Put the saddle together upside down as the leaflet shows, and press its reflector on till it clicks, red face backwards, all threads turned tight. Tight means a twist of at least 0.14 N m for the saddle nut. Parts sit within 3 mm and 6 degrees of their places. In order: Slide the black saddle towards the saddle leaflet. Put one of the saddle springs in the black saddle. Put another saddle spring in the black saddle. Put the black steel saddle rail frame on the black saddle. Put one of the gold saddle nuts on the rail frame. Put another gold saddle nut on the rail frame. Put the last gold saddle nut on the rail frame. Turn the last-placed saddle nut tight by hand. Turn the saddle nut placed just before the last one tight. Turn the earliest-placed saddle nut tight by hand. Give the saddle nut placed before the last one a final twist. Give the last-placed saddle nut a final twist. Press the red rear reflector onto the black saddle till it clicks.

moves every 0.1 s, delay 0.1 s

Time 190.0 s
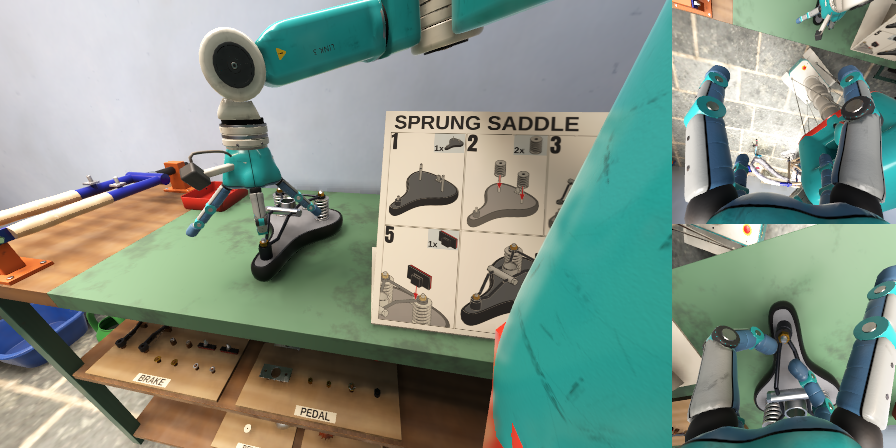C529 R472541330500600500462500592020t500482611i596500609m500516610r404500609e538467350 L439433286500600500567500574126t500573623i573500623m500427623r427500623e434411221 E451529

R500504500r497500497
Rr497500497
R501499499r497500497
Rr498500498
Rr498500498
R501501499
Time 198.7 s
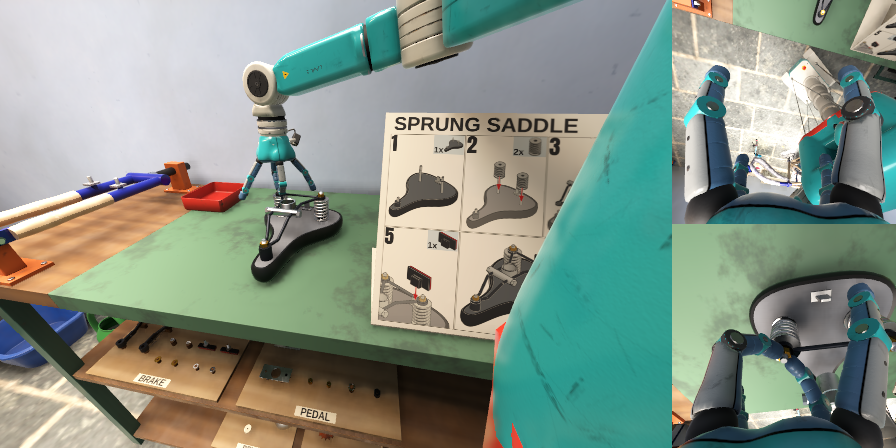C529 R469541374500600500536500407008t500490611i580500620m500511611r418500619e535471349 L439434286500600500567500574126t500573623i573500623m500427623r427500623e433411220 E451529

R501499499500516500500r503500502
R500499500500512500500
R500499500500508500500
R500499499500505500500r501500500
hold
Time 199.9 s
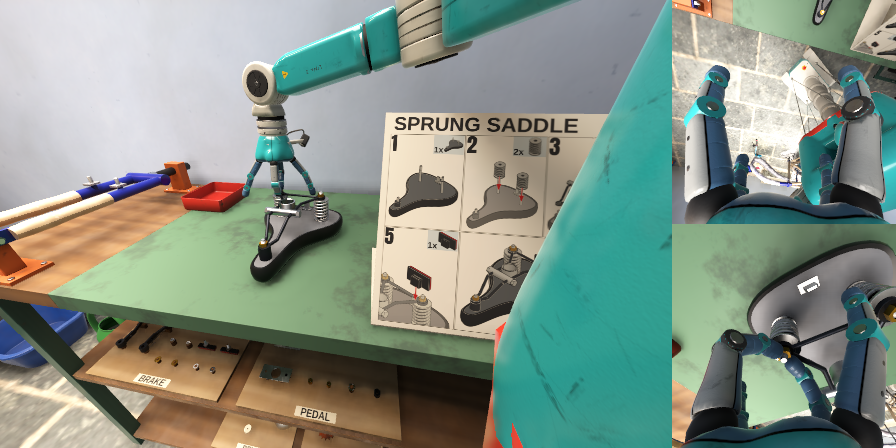C529 R469540374500600500509500400008t500489611i575500622m500511612r422500621e535471349 L439434286500600500567500574126t500573623i573500623m500427623r427500623e433411220 E451529

R501491500t500496500m500504500
R501486500500497500500t500496500i509500495m500504500r490500494
R504484499500484500500i512500494r486500491
R508485498500470500500i515500491r486500491
R513490496500457500500r490500493
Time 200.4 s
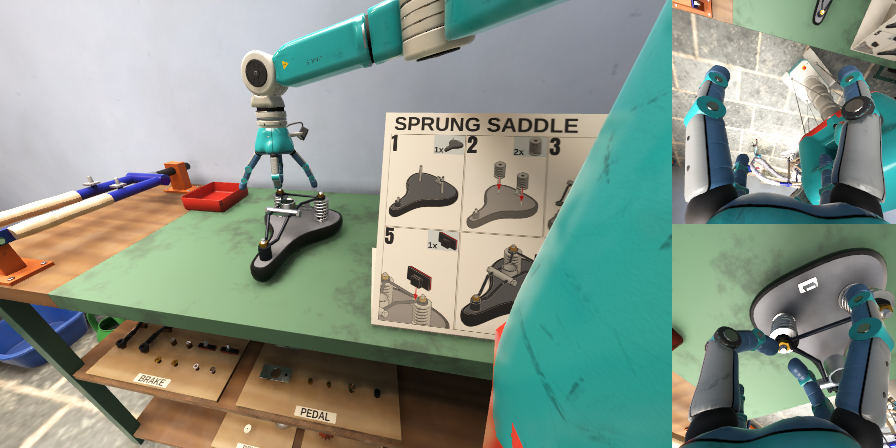C529 R470536374500600500519500402019t500484611i582500618m500516612r416500617e537469349 L439434286500600500567500574126t500573623i573500623m500427623r427500623e433411220 E451529

R518494495500448501500i508500494r493500495
R521497495500444501500i506500496
R521498495501443501500i504500497r498500498
R521498495501443500500i503500498
R521498495500444500500r498500498
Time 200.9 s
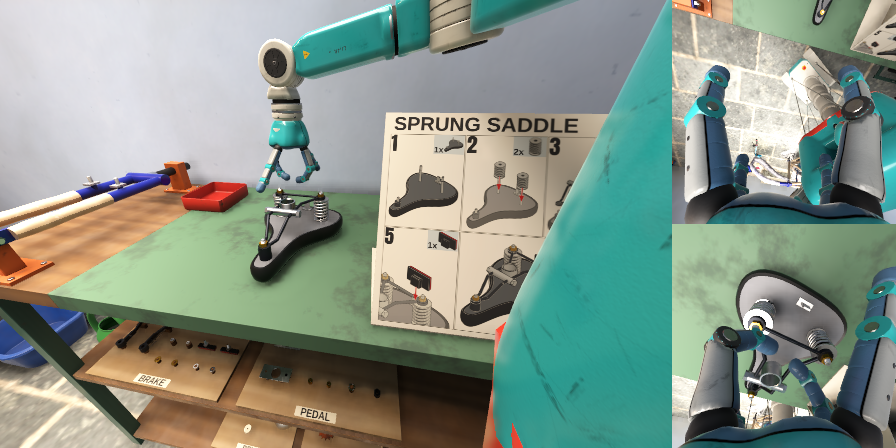C529 R479533372500600500591500459020t500483611i595500609m500516612r405500610e547466351 L439434286500600500567500574126t500573623i573500623m500427623r427500623e433411220 E451529

R521499495500444500500i502500498
R520499495500444500500r497500497
R520500495500445500500
R518502495500449500500i502500498e515497499
R512504497500460500500e510497499
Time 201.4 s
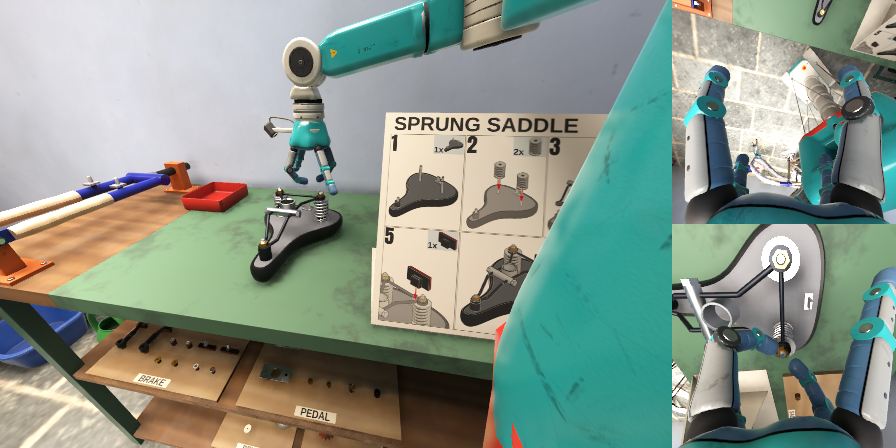C529 R490534369500600500580500560020t500483611i595500610m500516612r406500610e558465351 L439434286500600500567500574126t500573623i573500623m500427623r427500623e433411220 E451529

R506504498500473500500
R503504499500486500500
R501503499500494500500
R501501500
hold
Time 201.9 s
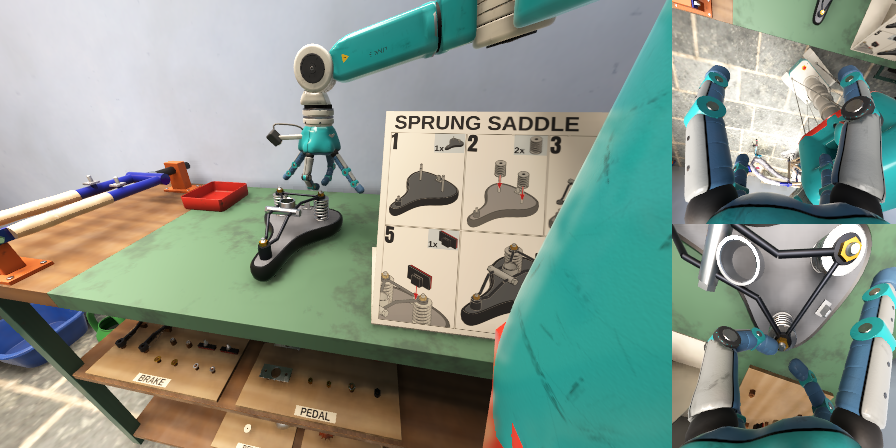C529 R494536368500600500546500589020t500483611i595500610m500516612r406500610e561465351 L439433286500600500567500574126t500573623i573500623m500427623r427500623e434411221 E451529

hold
hold
R500504498
R501508497
R501508498
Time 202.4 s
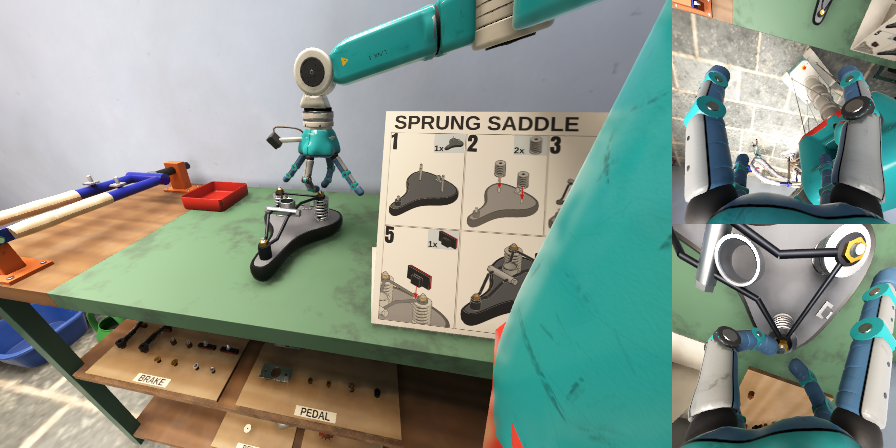C529 R494538368500600500546500589020t500483611i595500610m500516612r406500610e561465351 L439433286500600500567500574126t500573623i573500623m500427623r427500623e434411221 E451529

R501505499
R501503499
R501501499t500504500i502500498m500495500r498500498
Rt500505500
Rt500505500m500494500
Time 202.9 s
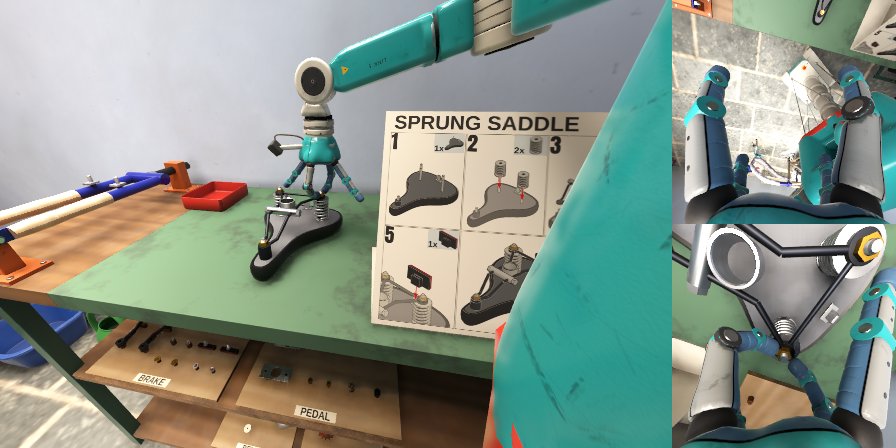C529 R494540368500600500546500589016t500485611i595500610m500515612r406500610e561467351 L439433286500600500567500574126t500573623i573500623m500427623r427500623e434411221 E451529

R500499500t500505500m500494499
Rt500503500m500499499
Rt500509492i501500499m500485487r499500499
Rt500518482i498500501m500474471r501500501
Rt500522474i496500503m500469459r504500503
R501499499500502501500t500522475i495500504m500469460r505500504
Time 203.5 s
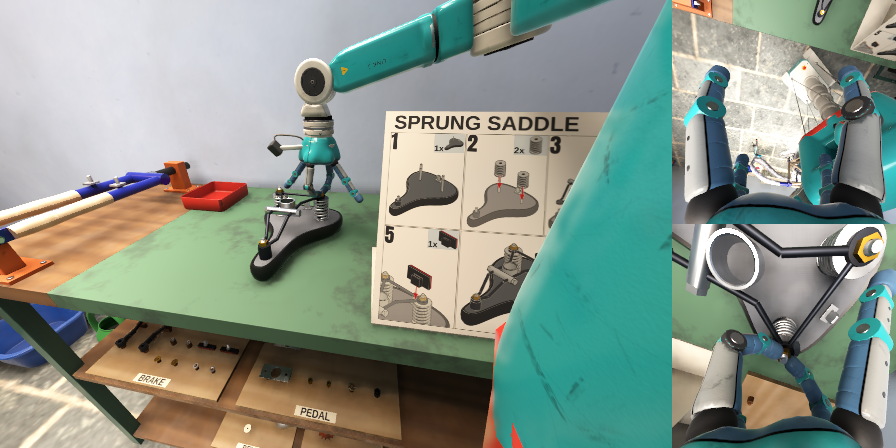C529 R494541368500600500546500589008t500489611i592500612m500511611r407500612e561467351 L439433286500600500567500574126t500573623i573500623m500427623r427500623e434411221 E451529

R501499500500511501500t500523475i496500503m500468460r505500504
R501499500500522500500i498500502r506500504
R501499500500531499500i498500501m500468459r504500503
R501499499499537500500
R501499499499539500500t500523474i499500501r503500502
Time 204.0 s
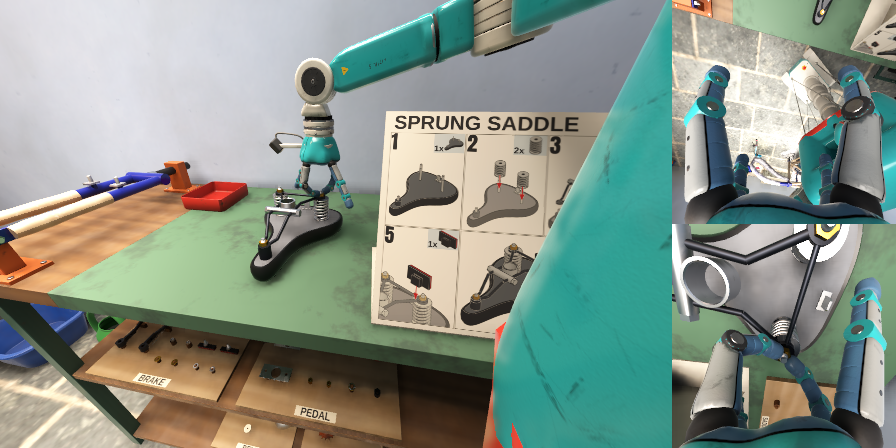C529 R494540368500600500575500566008t500490611i585500617m500511611r414500617e561467351 L439433286500600500567500574126t500573623i573500623m500427623r427500623e434411221 E451529

R501499499500538500500i496500502r501500501
R501499499500535500500
R501499499500532500500i498500501
R500499499500528500500i497500501
R500499499500523500500e499497501
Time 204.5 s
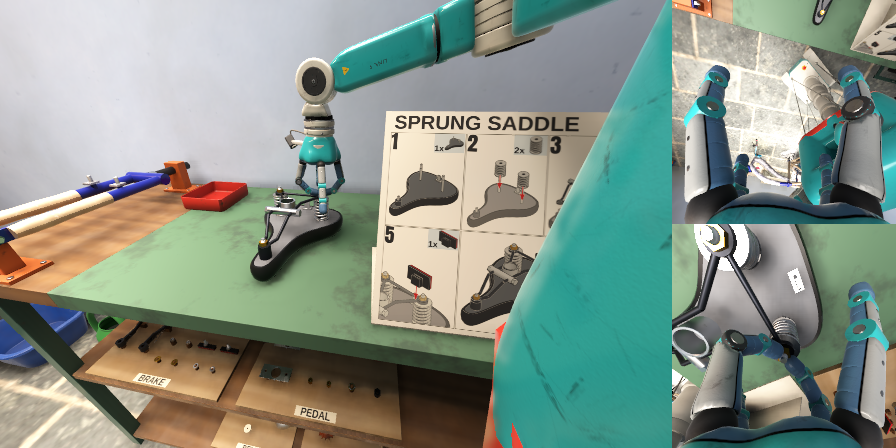C529 R494540368500600500600500506008t500490611i581500619m500511611r416500618e561467351 L439433286500600500567500574126t500573623i573500623m500427623r427500623e434411221 E451529

R500499499500519500500i497500502
R500499499500516500500i496500502
R500499499500512500500
R501499500500508500500i499500500
Ri499500500
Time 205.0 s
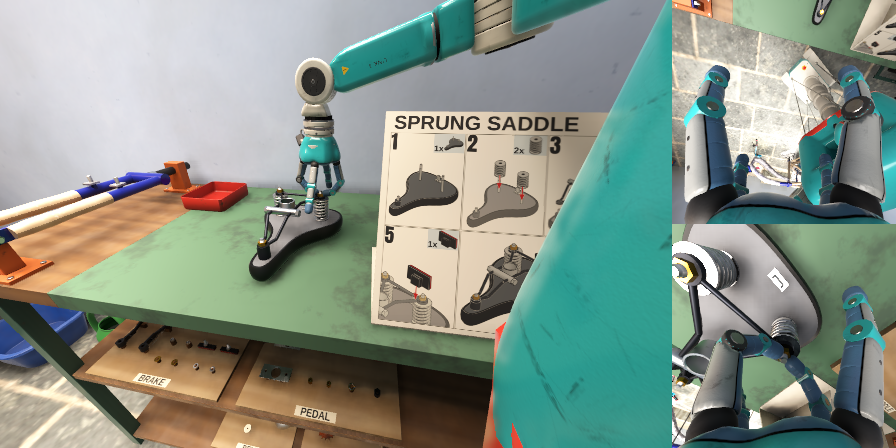C529 R494540368500600500597500477008t500490611i576500622m500511611r416500618e561466351 L439433286500600500567500574126t500573623i573500623m500427623r427500623e433411221 E451529

R501499500500502500500
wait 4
R501500501
hold
hold
hold
R501499501t500514488m500478482
Rt500499500m500499500
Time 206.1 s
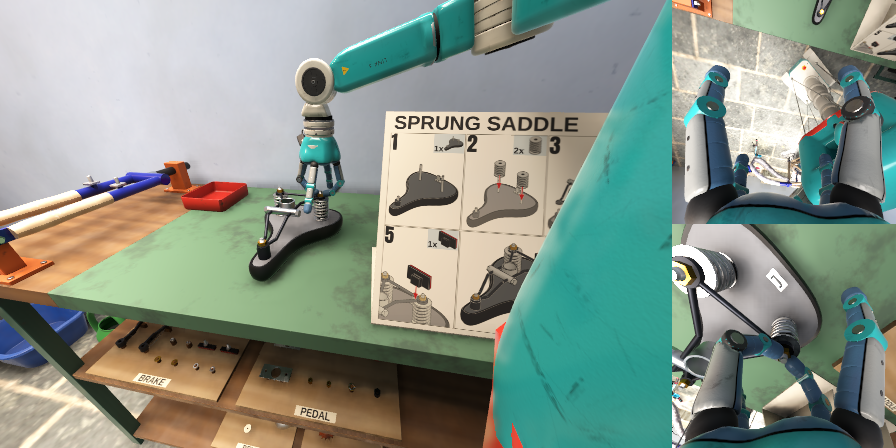C529 R494541368500600500597500476008t500490611i575500622m500511611r416500618e561466351 L439433286500600500567500574126t500573623i573500623m500427623r427500623e433411221 E451529

R501498501t500498500m500501500
R500497501t500497500m500503500
R500492500t500496500m500504500
R501485500500499500500t500500499m500501500
R507473504500494500500t500495500i508500496m500505500r495500497
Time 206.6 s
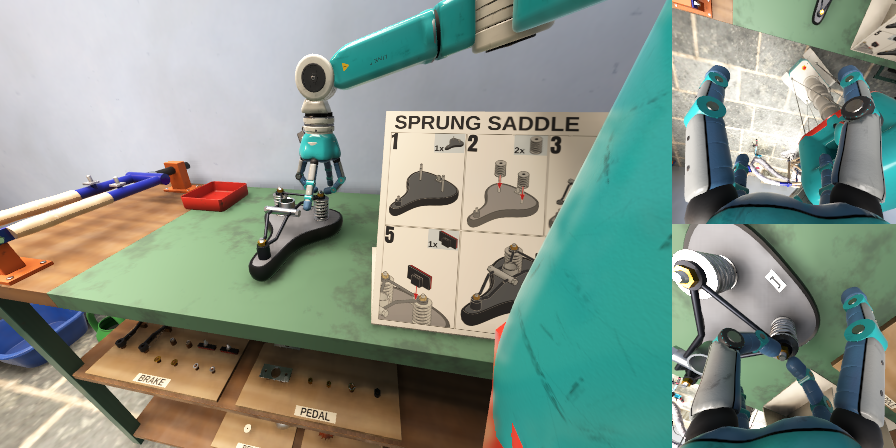C529 R494538368500600500597500475015t500486611i575500622m500514612r416500618e561466351 L439433286500600500567500574126t500573623i573500623m500427623r427500623e434411220 E451529

R517465510500488500500t500496500i512500494
R535469517500483500500i512500493r491500493
R551479521500479500500i511500493r492500493
R562489518500477500500i509500493
R565496512500477500500i508500494r495500496
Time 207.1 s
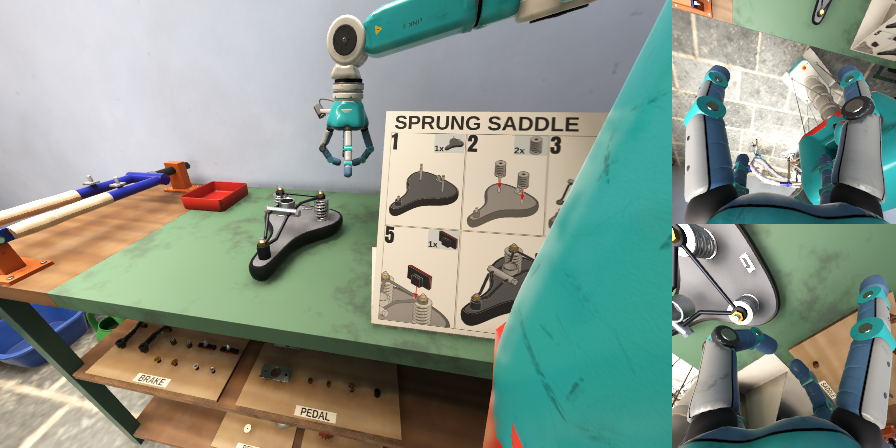C529 R511525376500600500600500504023t500482611i590500614m500518612r408500612e574458348 L439433286500600500567500574126t500573623i573500623m500427623r427500623e434411221 E451529

R566498507500478500500m500500499
R566498503500478500500
R566499501501477500500
R566500499501477500500
R566503496500478499500i501500499
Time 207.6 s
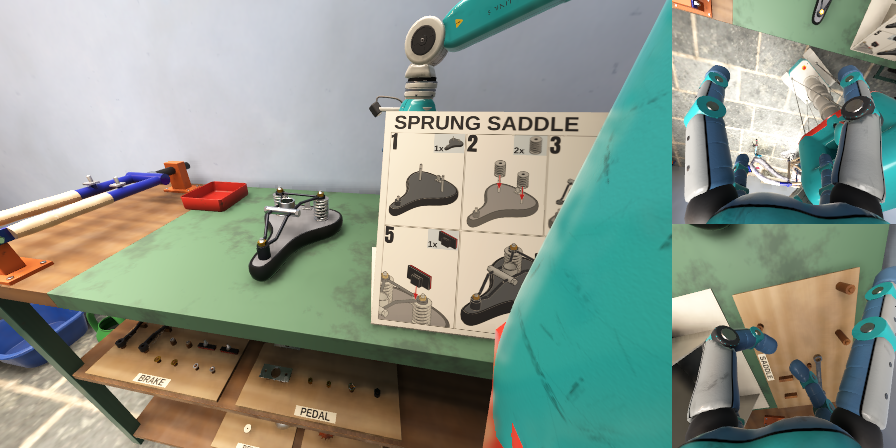C529 R547525379499600500589500545023t500482611i595500609m500518611r404500609e597449335 L439433286500600500567500574126t500573623i573500623m500427623r427500623e433411221 E451529

R566506495500478499500
R564512494500477499500
R561520494500477500500e513493483
R553530495500478500500
R541537496500480500500i502500498
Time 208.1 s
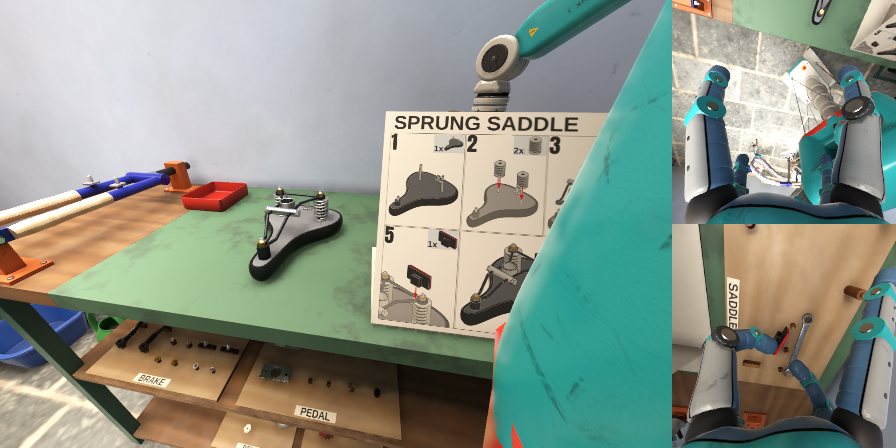C529 R582533376499600500564500577023t500482611i595500610m500518611r404500609e609440322 L439433286500600500567500574126t500573623i573500623m500427623r427500623e433411221 E451529

R526535496500484499500
R512527498500489499500
R503516499500493500500
R501508499500496500500
hold
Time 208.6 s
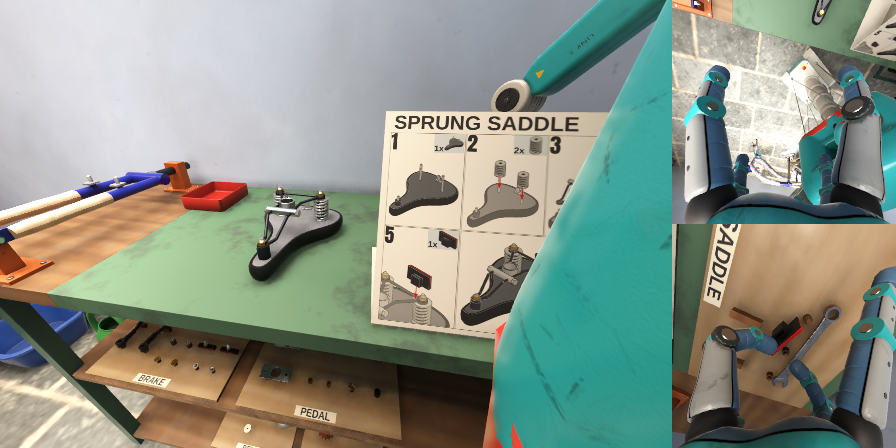C529 R591548374499600500544500590023t500482611i595500610m500518611r404500609e607444325 L439433286500600500567500574126t500573623i573500623m500427623r427500623e433411221 E451529

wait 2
R500499500
R500500500t500504500i501500499m500497500
R501504500500501500500t500503499m500497499
R502509500500502500500t500503500m500497500
R502511500500502500500t500502498m500496498
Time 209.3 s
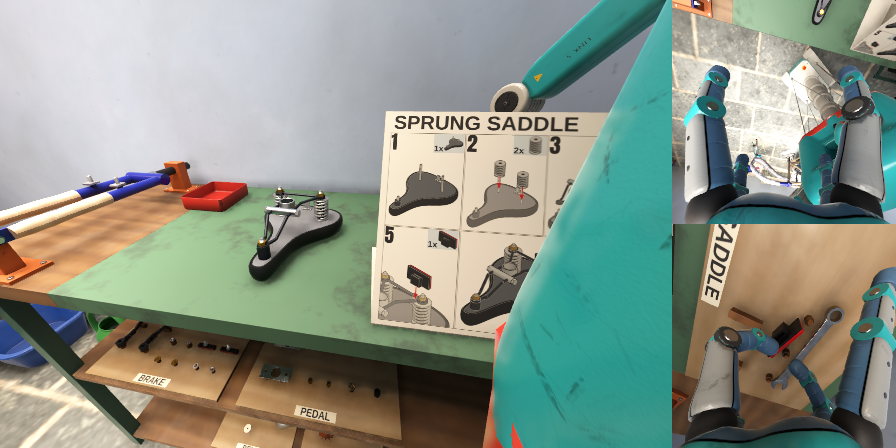C529 R591550374500600500544500590018t500484611i594500610m500516611r404500609e607445326 L439433286500600500567500574126t500573623i573500623m500427623r427500623e433411221 E451529

R501511500t500499500i502500498m500500501
R500508500t500503499i501500499m500496498r501500501
R500506499t500500501i503500497m500501501r500500499
R501503499
R501502500
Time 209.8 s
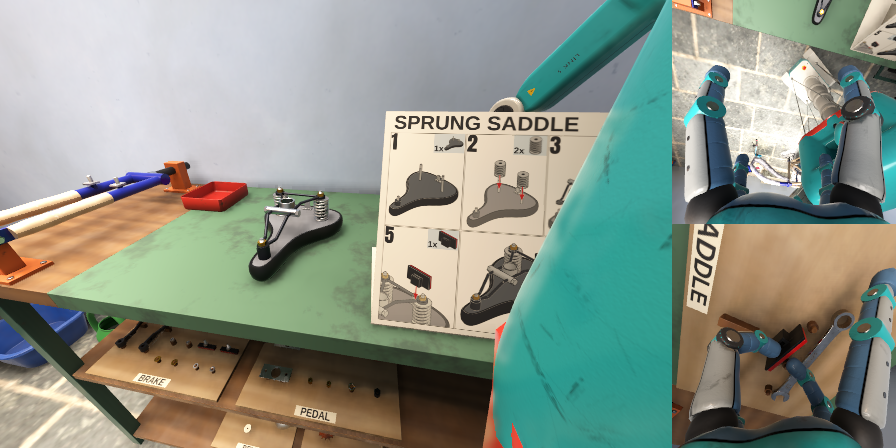C529 R592555374500600500546500589013t500487610i594500611m500513610r404500609e605448328 L439433286500600500567500574126t500573623i573500623m500427623r427500623e433411221 E451529

Rr497500497
Rr497500497
Rt500504500i502500498m500496500r497500497
Rt500505500
Rm500495500
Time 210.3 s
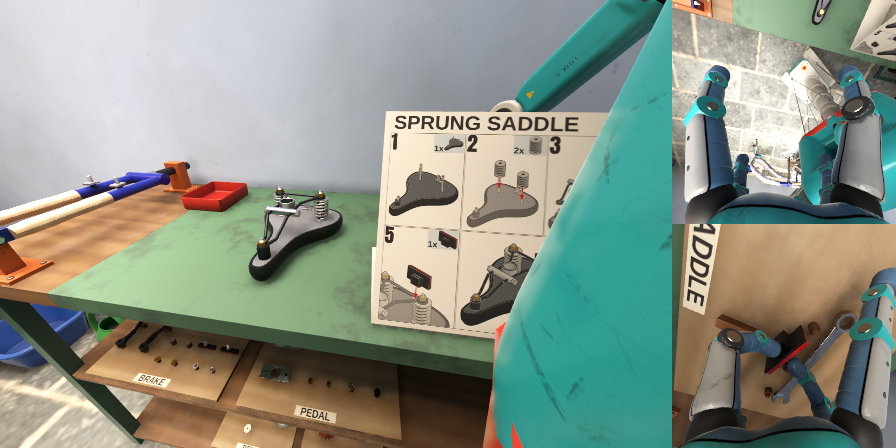C529 R592556375500600500546500589012t500488611i594500611m500513611r407500611e605448329 L439433286500600500567500574126t500573623i573500623m500427623r427500623e433411221 E451529

Rt500505500m500495500
Rt500505500m500495500
Rt500500499m500499500
Rt500502497i502500498m500495495r497500498
Rt500505495i499500501m500490491r501500500
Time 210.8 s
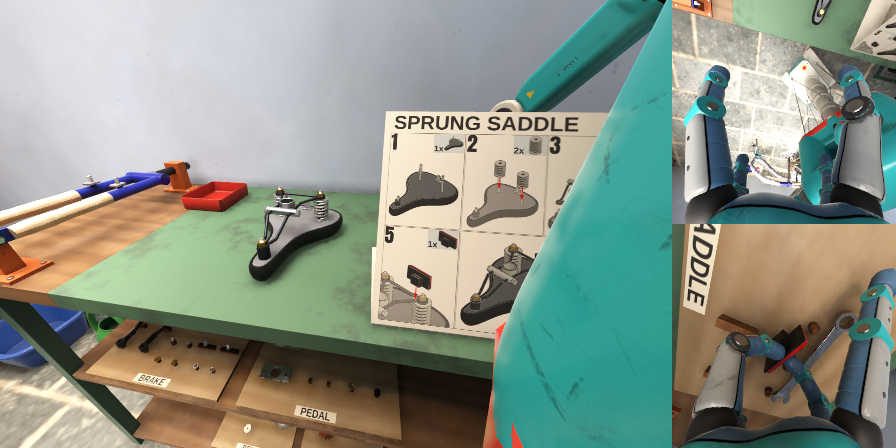C529 R592556375500600500546500589005t500491611i594500611m500510612r407500612e605448329 L439433286500600500567500574126t500573623i573500623m500427623r427500623e433411221 E451529

Rt500508494i496500503m500488490r503500503
Ri495500504m500489492r505500504
Ri495500504r505500504
Ri494500504r505500504
Ri496500503r506500504
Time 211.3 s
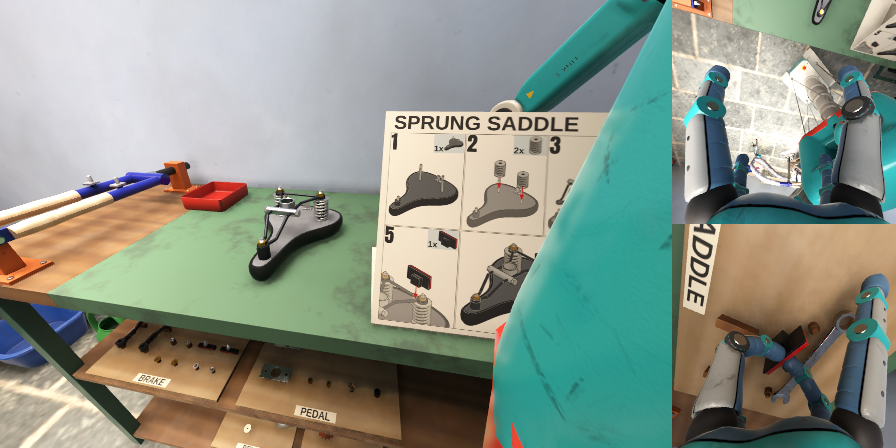C529 R592556375500600500546500589003t500492610i588500615m500509610r411500615e605448329 L439433286500600500567500574126t500573623i573500623m500427623r427500623e433411221 E451529

R500498499
R500494499i498500501r503500502
R500487500i499500500r503500501
R499475500500499500500
R495463501i497500501r502500501
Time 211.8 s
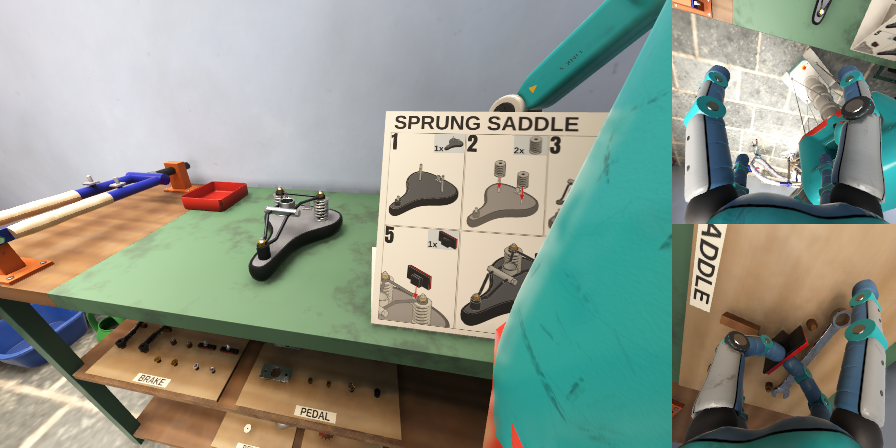C529 R592552374500600500546500589003t500492610i583500618m500509610r418500619e606447328 L439433286500600500567500574126t500573623i573500623m500427623r427500623e433411221 E451529

R482455502500498500500i495500503r504500502
R468454503500497500500i494500503r505500503
R456461505500497500500
R447470506500497500500
R442480506500497500500i497500501r501500500
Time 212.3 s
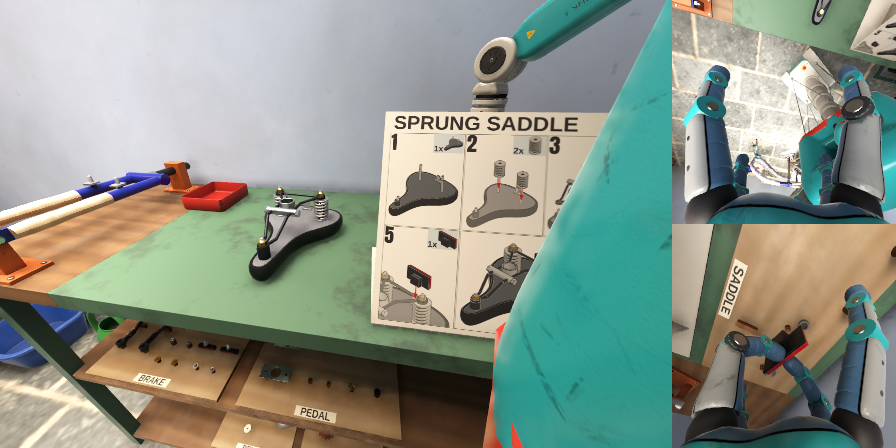C529 R576531377500600500542500591003t500492610i578500621m500509610r423500622e608441322 L439433286500600500567500574126t500573623i573500623m500427623r427500623e433411221 E451529

R440486506499497501500
R438491505499497501500
R438495505500497500500r501500500
R438497504500497500500e466517528
R438498504500497501500
